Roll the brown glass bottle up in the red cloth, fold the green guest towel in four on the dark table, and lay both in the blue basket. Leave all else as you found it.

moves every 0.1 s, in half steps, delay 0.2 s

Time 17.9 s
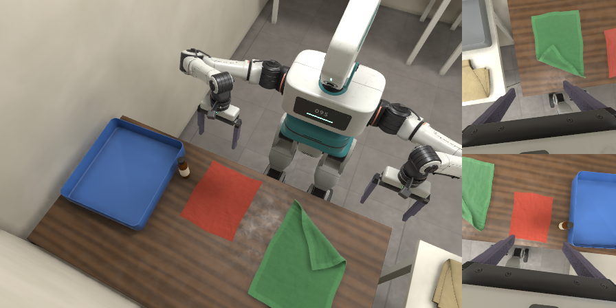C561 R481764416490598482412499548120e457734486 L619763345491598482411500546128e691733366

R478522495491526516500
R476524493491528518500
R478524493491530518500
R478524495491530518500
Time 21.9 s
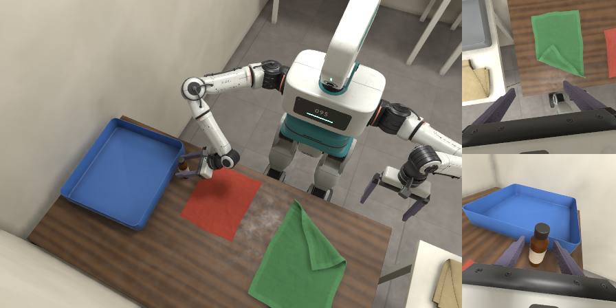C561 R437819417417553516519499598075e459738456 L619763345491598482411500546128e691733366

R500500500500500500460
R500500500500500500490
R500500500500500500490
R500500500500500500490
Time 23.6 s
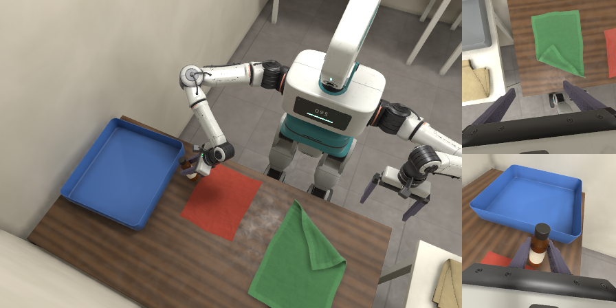C561 R444813411436576513524503597041e458733465 L619763345491598482411500546128e691733366

R535496470486506467500
R535496470486504467500
R535496468486504467500
R535500470488506466500
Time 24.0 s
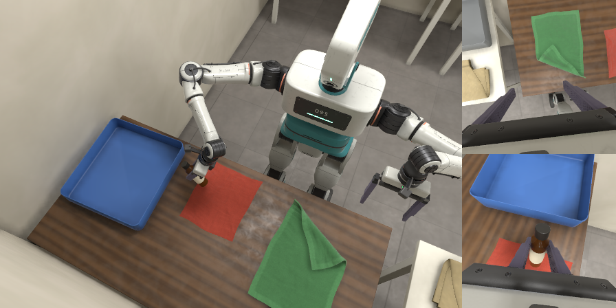C561 R451812404459591508530505595041e457733468 L619763345491598482411500546128e691733366

R537506470488506464500
R537510468486506465500
R537514468486506467500e498510506
R537516468486506467500e498512504
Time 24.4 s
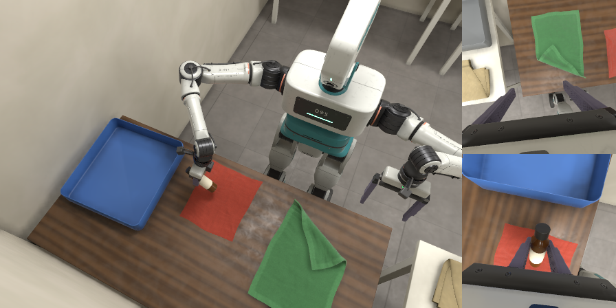C561 R459813398485599500535505593041e457734471 L619763345491598482411500546128e691733366

R538516466486506467500e498516502
R537516468486506467500e498518502
R537518468486504465500e498522500
R533524470486504465500e498528500
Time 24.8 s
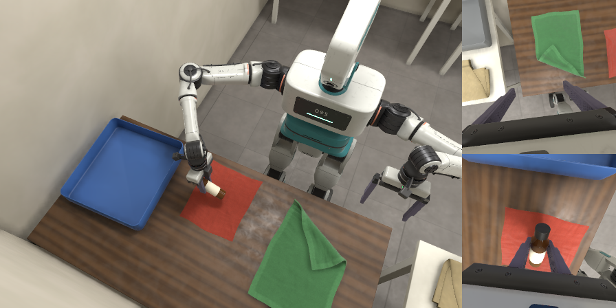C561 R467817391510599490541505591041e456737471 L619763345491598482411500546128e691733366

R531536475488506466500e498534498
R525544479489506468500e498532496
R521544483489504472500
R513534487491504480500
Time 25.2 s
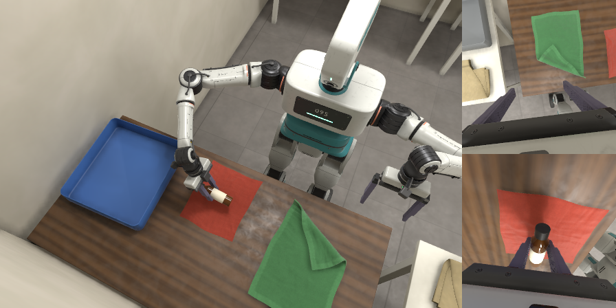C561 R475824384535592481545501589041e456743470 L619763345491598482411500546128e691733366

R508520492495504488500
R504508498498502494500
hold
hold
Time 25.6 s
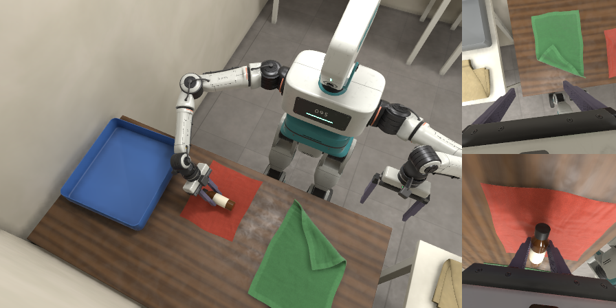C561 R477830382546585475548500588041e456749469 L619763345491598482411500546128e691733366

hold
R500502500
R500506500
R500512498500498498500
R500516498
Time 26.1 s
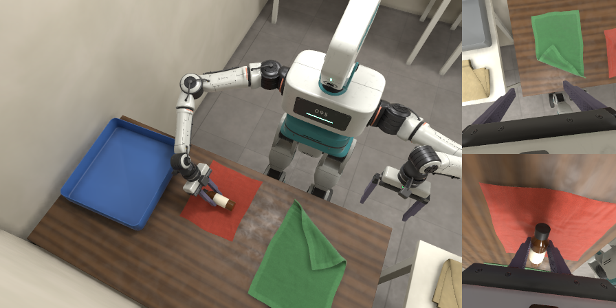C561 R477831382547585475548500588041e456749470 L619763345491598482411500546128e691733366

R500518498
R498516498
R498512500
R500508500500500500519
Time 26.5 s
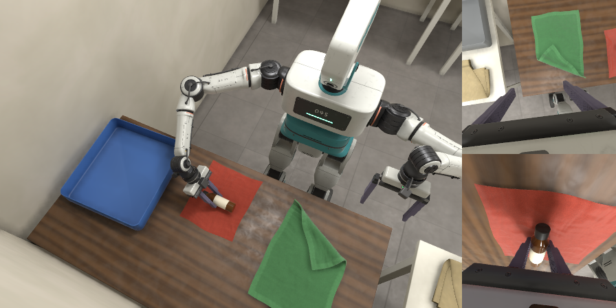C561 R477835381547584475547499588041e457752468 L619763345491598482411500546128e691733366

hold
hold
R500500500
hold
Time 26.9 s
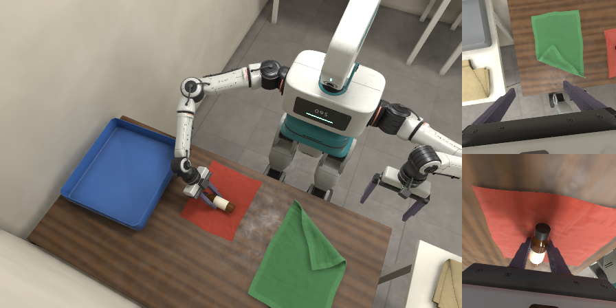C561 R477836381547585475547499588041e457752467 L619763345491598482411500546128e691733366

hold
hold
hold
R500494500500500502500 L488506501500502500460
R502488500 L472514499500504500460
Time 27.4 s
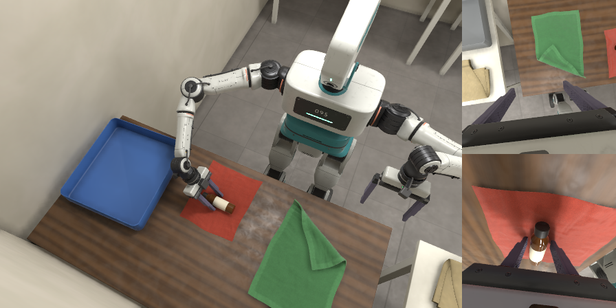C561 R477836381547584475547499588060e457752467 L619763345491598482411500546128e691733366

R502476498502500504500 L448524498498508502460
R504466498504500506500 L428534497496512504460
R504460498504500508500 L414542498496514504460
R502460496504500510500 L406544498496514506460
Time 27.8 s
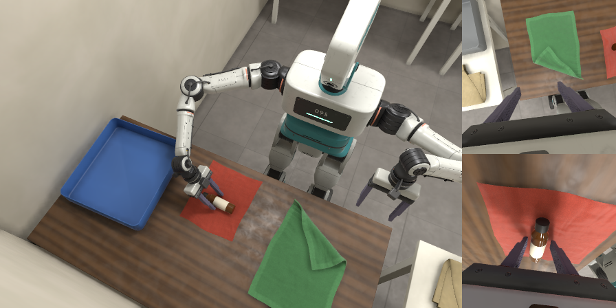C561 R477832381545586476547500588060e456751468 L611767345489598482413500550089e688733363

R494466494506500510500 L404546496494514506474
R488474493506500510500 L404548494494516506500
R482482491507500512500 L402548495496516506500
R477488489507500512486 L404548494496516506500e435510475
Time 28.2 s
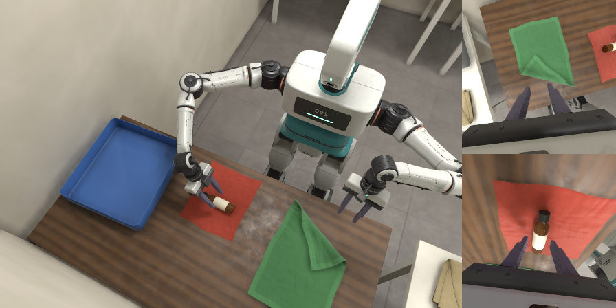C561 R477824380539590480547500588060e456746467 L591777344484597480419499559045e675734355

R475492489507500514500 L404548494494516506500
R475490489507500514500 L404548494494516506500
R473490489509500514500 L404548492494516508500
R473490489509500514500 L404548492494516508500
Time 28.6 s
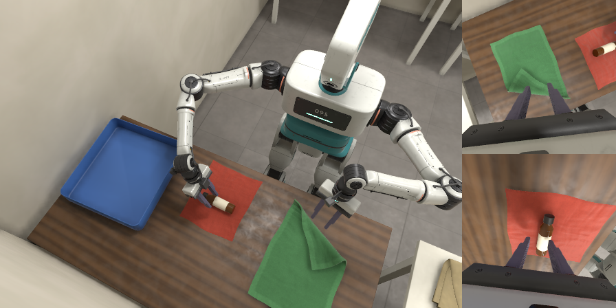C561 R472822378530594484547500588046e457743463 L569788343478595480427498568045e659737349

R473492489507500514500 L404548492494516506500
R473492489507500512500 L404548494494516506500
R471496487507500512500 L404546496494516506500
R467502487507500512500 L404544496494516506500
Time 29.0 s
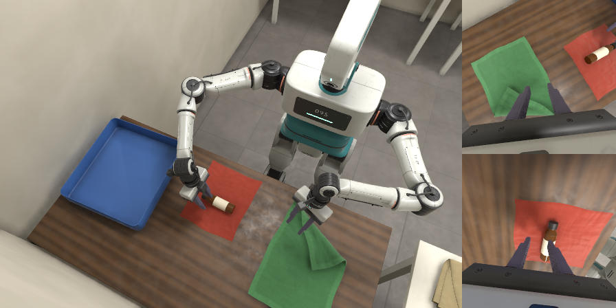C561 R466820375520597490547500588046e459740457 L548799342472594479436498577045e643742346

R463508488505498512500 L402542499496514506500
R461514488504498510500 L402542501496514506500
R461516488504500508500 L402542501494514506500
R461516488504500510500 L402542501494514506500
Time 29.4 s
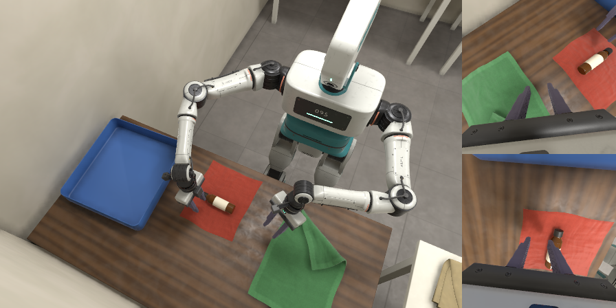C561 R459820373512599494547500588046e461739451 L527809342466592481445498584045e626748347

R461516486504500510500 L402542501494514506500
R461516486504500510500 L402542503494514506500
R461514488504500508500 L406538500496512506500
R465512490502500508500 L418534500496510504500
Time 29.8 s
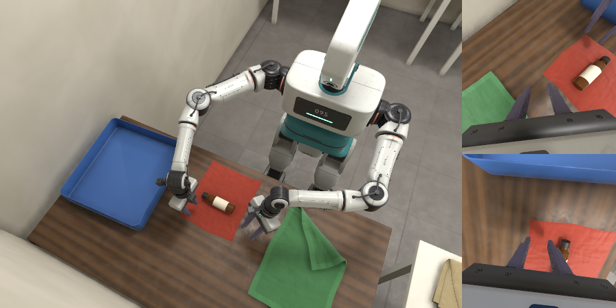C561 R450824370506600498547499588046e464741444 L505818342461590482455499589045e609754353

R476510491502500506500 L440524501496508504500
R486506495502500504500 L464514500496506504500
R494502498 L484504495
hold
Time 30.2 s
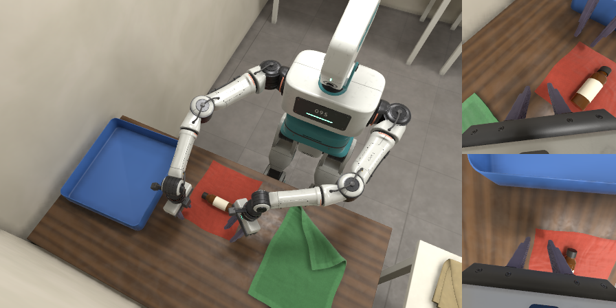C561 R444826368501600500547499588046e467744437 L489825343457589483462500592045e593758363

hold
hold
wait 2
R500512500 L498512500
R502528500 L498526502
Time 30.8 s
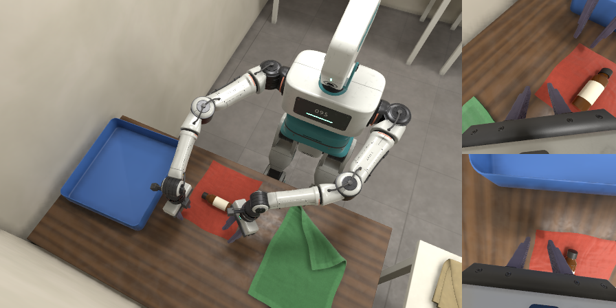C561 R443827367501600500547499588046e468744437 L488825343456588482462500593045e592758365

R504542500 L496542504
R504546502 L496548504
R502542502 L496542502
R502532500 L498530500
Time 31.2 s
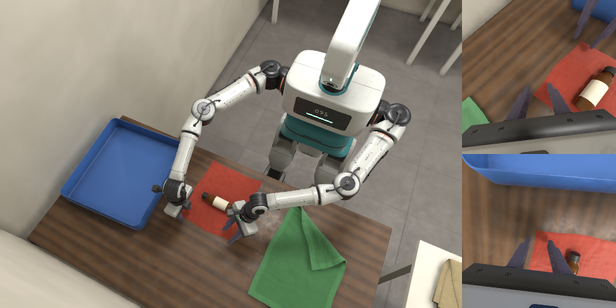C561 R444832367501600500547499588046e468747436 L488831343457588482462500593045e591761366

R502520498 L500520500
R500512500 L502514500
R500514500 L502516500
R500514500500500500500e500500500
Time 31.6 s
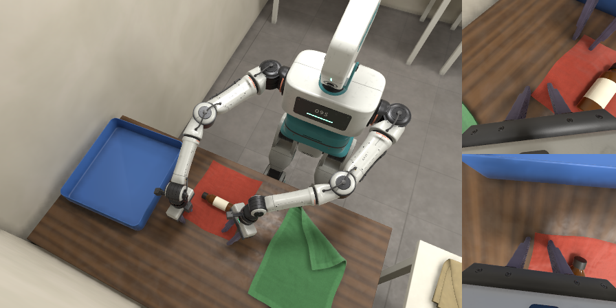C561 R444838368501600500547499588046e469751435 L487837343456588482462500593045e589764368

Re500494502
hold
hold
R500512500 L502514500
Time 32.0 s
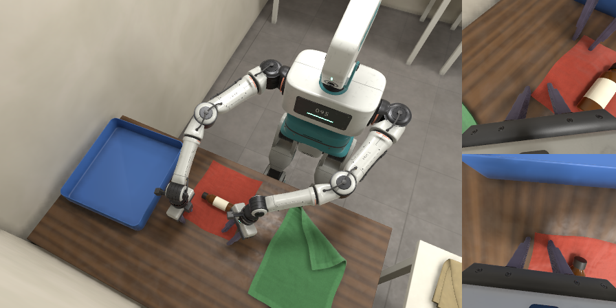C561 R444838368500600500547500588046e470750434 L487837343455588482462499593045e589764368

R500510500 L502512500
R500508500 L502510500
R500506500498500500460 L502508500500500496490
R500506500498500500460 L502508500500500496490
R500506500500500500460 L502508500500500498490
L502508498500500498490
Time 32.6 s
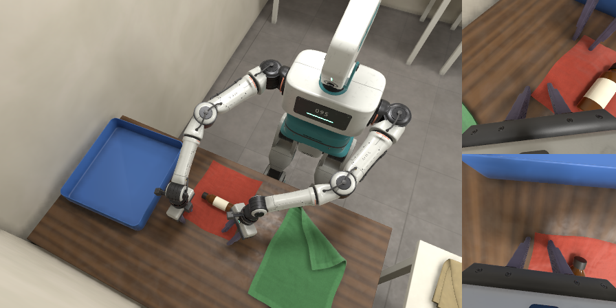C561 R444838368500600500547500588046e469749435 L487837343456588483462499593045e589764368

R498506498500500500490 L504508496500500498490
R496506500498500500495 L504506496500500498490
L504506496498500498490
R498506502500500500491
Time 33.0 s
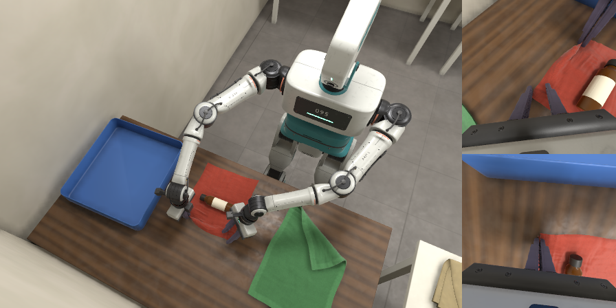C561 R444838368500600501547499588003e470749434 L487837344456588483463499593036e589764369

R498506502502500500491 L504508496500498498490
R498506502500500500495 L504508496500498498490
R498506502 L504508494498500498491
L504508494498500498492
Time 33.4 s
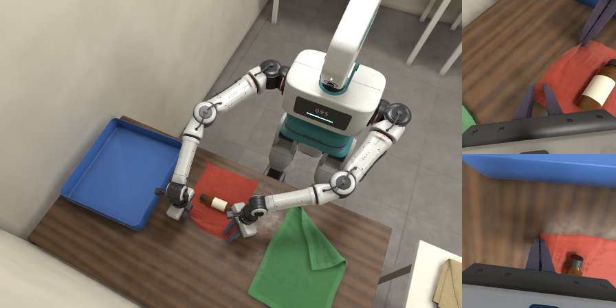C561 R444838367500600500547500588002e469749435 L487837344456588483463499593019e589764369

L504508494500498498492
L504508494500498496492
hold
L506508492498500498495
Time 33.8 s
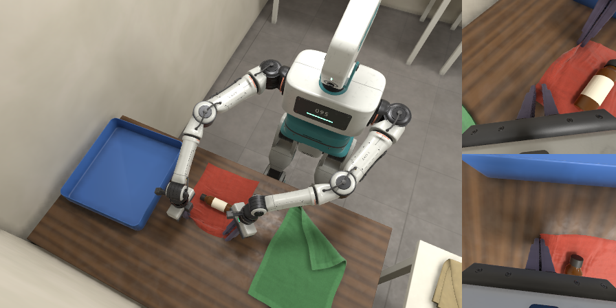C561 R444838367500600499547500588002e469749435 L487837344455588483463499593016e589764369

hold
hold
L506508494
hold
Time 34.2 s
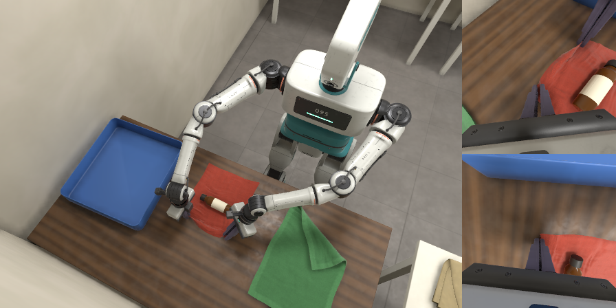C561 R444838367500600499547500588002e469749435 L486837344455588483463499593006e589764369

hold
hold
R498498504 L508500496
R500490508 L510492502
R505474514 L510474510
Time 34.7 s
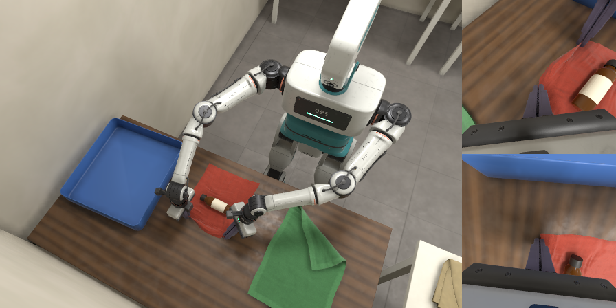C561 R445838367501600499547500588002e469749435 L486837344455588483463499593002e589764369

R509458522 L515458519
R513450527 L517452527
R516450535496502502500 L520452535
R520450547492502506500 L526454545498500500500
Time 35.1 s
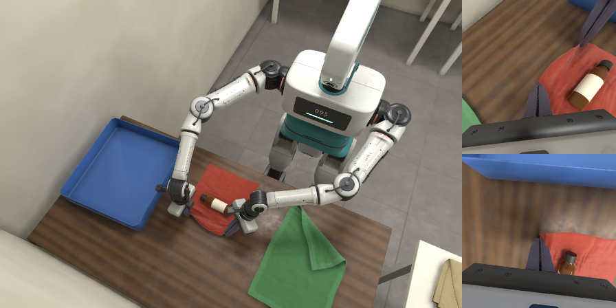C561 R446833370500600499547500588002e466745440 L488832347456588482463500593002e592761365

R527454557488500509500 L531458555496500502500
R531470563484500509500 L535472560494500502500
R531488565480500509500 L535490560494500502500e517498487
R529510561480500511500 L531512555494500502500
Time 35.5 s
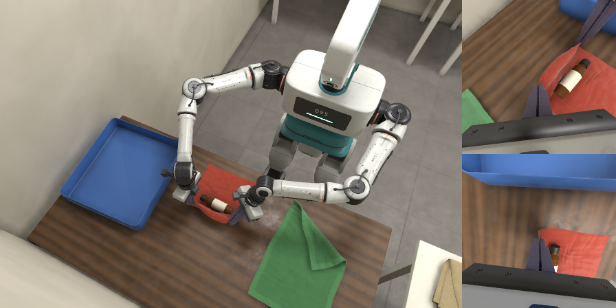C561 R451823379496600493547508588002e459737456 L493822357455587481462501593002e598756360

R524526551480500511500 L526530545494500502500
R518538535482500509500 L520540533494500500500
R511542524486502507500 L513544521494500500500
R507534516490502506500 L507536514
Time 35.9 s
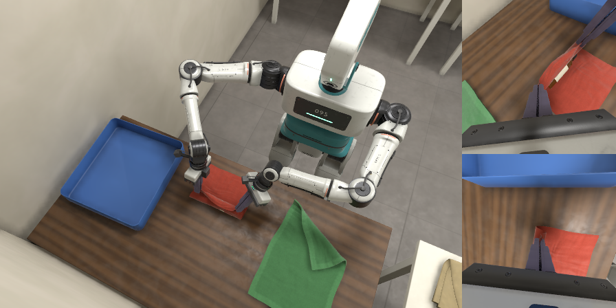C561 R458825392488596476545527585002e456739481 L500824370452585476462505593002e601758358

R504522510494500504528 L504524506498500500528
R500512506 L504514502
hold
hold
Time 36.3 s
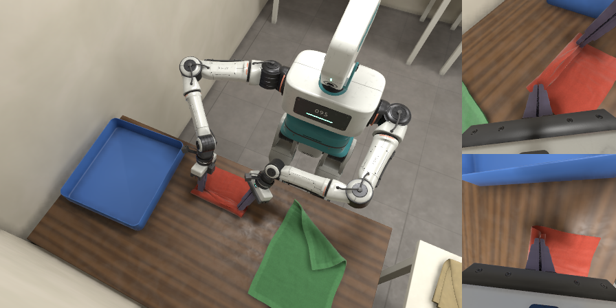C561 R460831395485594470544534583002e456741484 L502830373452583474462507592002e601761358

hold
hold
hold
hold
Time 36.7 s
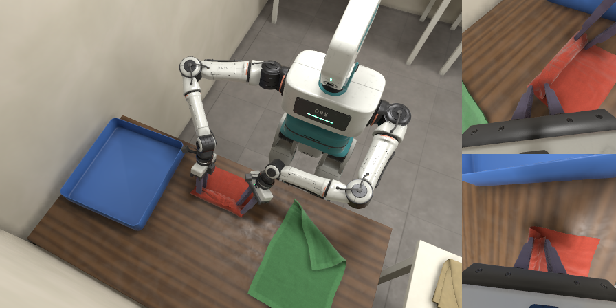C561 R460832395485594470544533583030e456742484 L502831372452584474462507592030e601761359

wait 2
R500490502502500498500 L500492502
R502480504506500496500 L502480504502500500500
R504464504514500493500 L506464506506500498500
R508452500520500491500e500470466 L514454505508500496500
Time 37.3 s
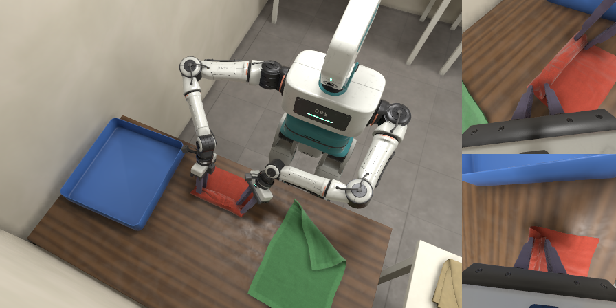C561 R460831395485594471544533583030e456742484 L502830373452584474462508592030e601760359

R515458483522500489500 L526450497506500496500
R522468463522500489500 L541456486504500498500
R529484441520500489500 L557466473
R531494427516500491470 L566474465e569488469
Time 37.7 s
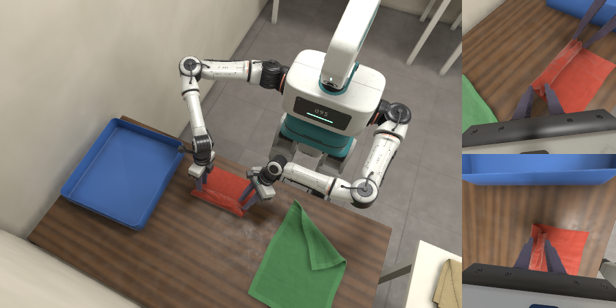C561 R461822394491598483546519587030e456736477 L505821373454586477462504593030e604755356

R531500425512500493500 L564478465e571494473
R527500433510500496500 L559480469
R520498451508500496500 L543486478
R513500469504500498500 L525492487
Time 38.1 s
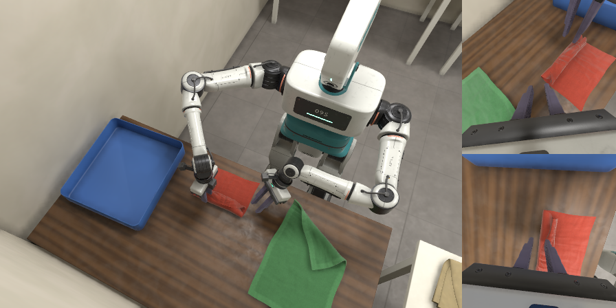C561 R468820380498600496547504588030e460734455 L519814367454586478462504593030e618752350

R503500486 L510496494
R500500496500500500500
hold
hold
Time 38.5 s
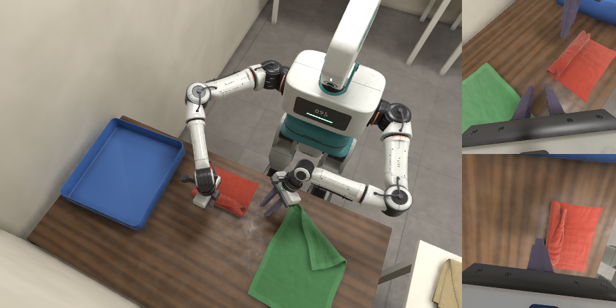C561 R471820372500600500547500588000e464735445 L525812363454586478462504593030e625750348

R511514512500498500500 L504502496502496498518
R519528523500496500500 L510502492504492498500
R521536527500496500500 L517502483506486498500
R519538525500496500500 L525504475508480498500
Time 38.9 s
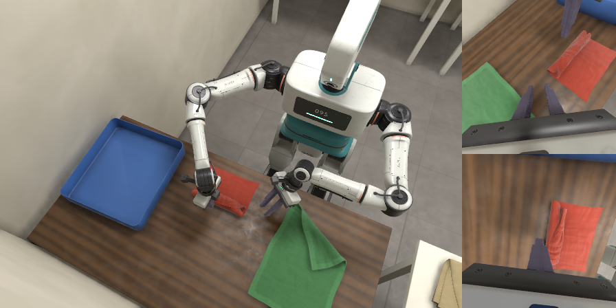C561 R472821373500600500546499589000e464735445 L525812363455586478461503592030e625750348

R515528523 L532504466510474496500
R515516525 L538506462512468493500
R518506533e491494524 L538504460512466493500
R520506543e489488533 L540506460512468493500
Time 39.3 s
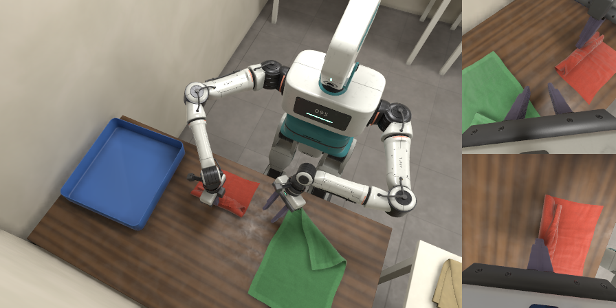C561 R476828379500600500544500590000e462737449 L532813356461589477446498584048e629750347

R520508547 L540506458512468493500
R520508545 L540506458514466493500
R522508545 L540506460514466493500
R522508545 L538506462512466495500
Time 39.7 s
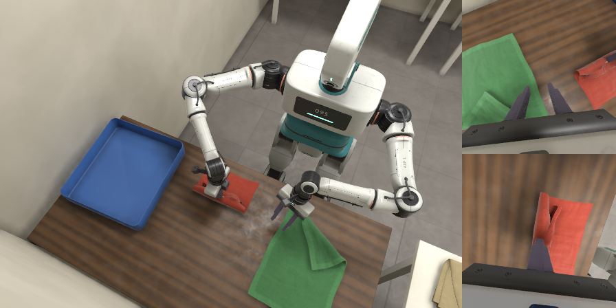C561 R480828387500600500544500590000e460736455 L540814349470592476429495570048e633750347

R520502543 L540504460512466495500
R514494533 L540504460514468493500
R502474508 L540504460514468493500
R491460482 L540504462512466493500
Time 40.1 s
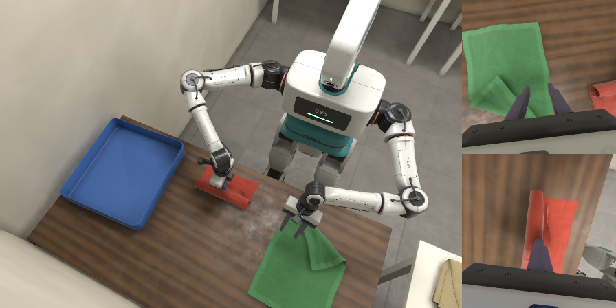C561 R485828396500600500544500590000e458736461 L549815340480596479413492548048e637750346

R478466451 L540506462512466493500
R467480431 L538506462512466493500
R467490435 L538506462512466493500
R476494451e512492465 L538504462512468493500
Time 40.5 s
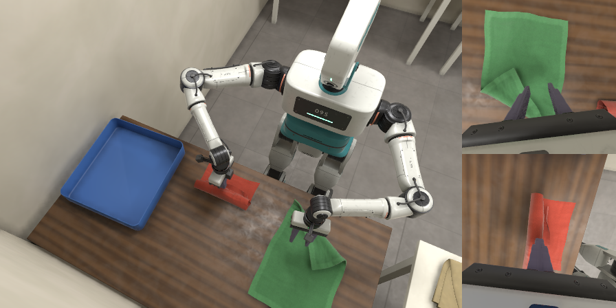C561 R483822393500600500544500590000e459734460 L558816332489598485403492523048e640750346

R487496475498500500500e507494482 L540504464512468493500
L538504464512468495500
R500500500 L533502468510472496500
L527502475508476496500
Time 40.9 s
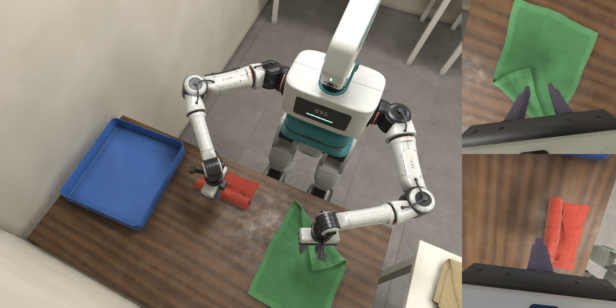C561 R478820382501600501544499590000e461733452 L566817324496600493400496497048e642750346

L517502481506484498500
L512502489504490498500
hold
L500500498
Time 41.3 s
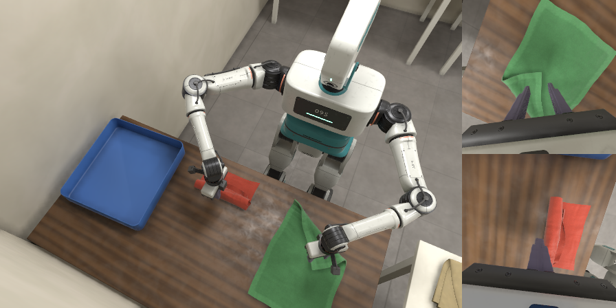C561 R478820382501600500544500590000e461733452 L572817318499600500402499479048e642751346

hold
hold
R496522502500502500500
R494546504500504500500
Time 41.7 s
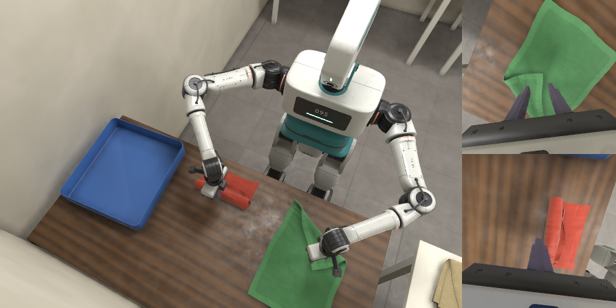C561 R478820382501600500544500590000e461733452 L573817317500600500403500477048e642751346

R496562504500504500500
R500566504
R505548512500502500500
R511524522
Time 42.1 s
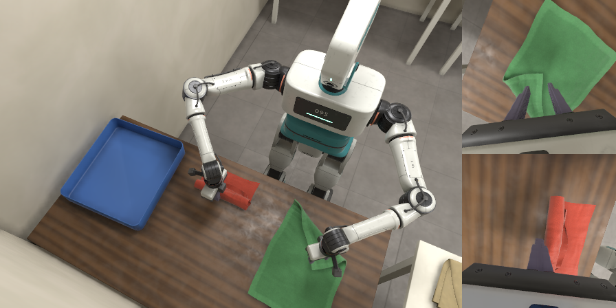C561 R477828382501600500546499589000e461737452 L573817317500600500403500478048e642751346

R515498527
R515480531
R515474531
R518478535
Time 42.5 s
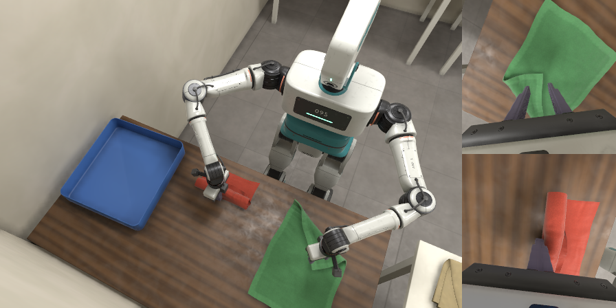C561 R479835386501600500547500588000e460739454 L573817317500600500403500478048e642751346

R520482537e495482526
R522488539e495486526
R522494539
R522500541
